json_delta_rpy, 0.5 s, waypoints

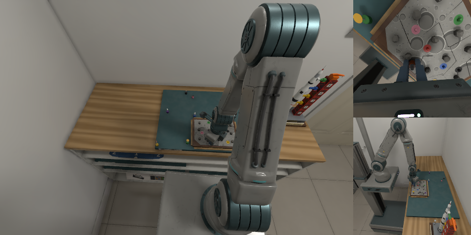R 365 14 45, 0 0 -100, 82 -57 0, 14. Base. Camera -4 157 756, 57 6 -82, 10 -99 0

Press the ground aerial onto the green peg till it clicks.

{"arm": {"position": {"x": -0.3, "y": 0.2, "z": 6.5}, "rotation": {"roll": 0.1, "pitch": 0.0, "yaw": 0.0}, "grip": 0.26}}
